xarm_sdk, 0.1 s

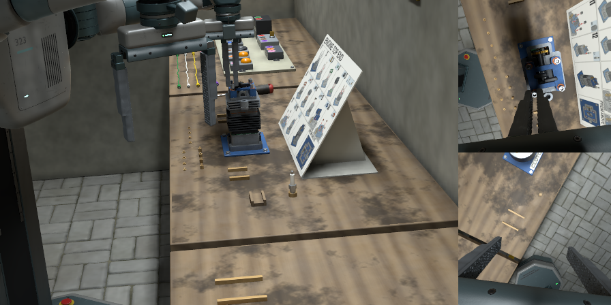R 732 -405 348, 0 1 -100, -64 -77 0, 128. L 484 331 199, 1 0 -100, 89 45 0, 9. Base. Camera 1329 -1380 734, -42 83 -36, 90 43 -6
right.set_servo_cartesian([731.9, -404.7, 347.8, -179.8, 0.2, -40.1])
right.set_gripper_position(850)
left.set_servo_cartesian([483.6, 331.4, 198.8, 179.9, 0.4, 116.7])
left.set_gripper_position(60)
base.move(0.0, 0.0, 0.0)

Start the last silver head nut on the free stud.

right.set_servo_cartesian([731.8, -404.4, 348.1, -179.8, 0.2, -40.1])
left.set_servo_cartesian([482.5, 331.4, 198.8, 179.7, 0.0, 80.7])
left.set_gripper_position(1)
base.move(0.1, 0.0, 0.0)
